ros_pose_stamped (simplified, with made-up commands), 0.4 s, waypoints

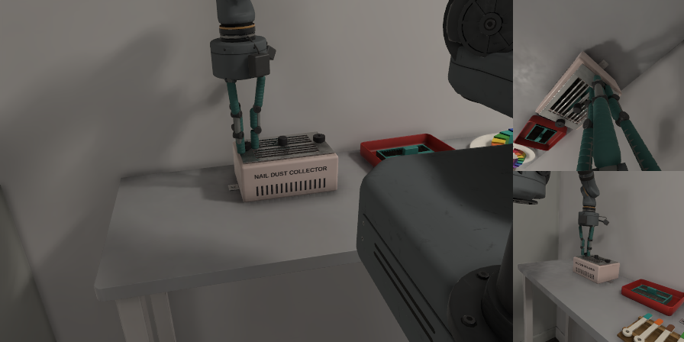R 587 245 97, 0 0 -100, 4 100 0, 22. Camera -187 321 417, 89 -11 -44, -15 -99 -5
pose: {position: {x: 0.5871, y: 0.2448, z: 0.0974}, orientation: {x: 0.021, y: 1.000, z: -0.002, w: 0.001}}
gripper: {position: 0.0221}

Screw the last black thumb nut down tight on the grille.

pose: {position: {x: 0.5871, y: 0.2448, z: 0.0984}, orientation: {x: 0.412, y: 0.911, z: 0.000, w: 0.004}}
gripper: {position: 0.0157}
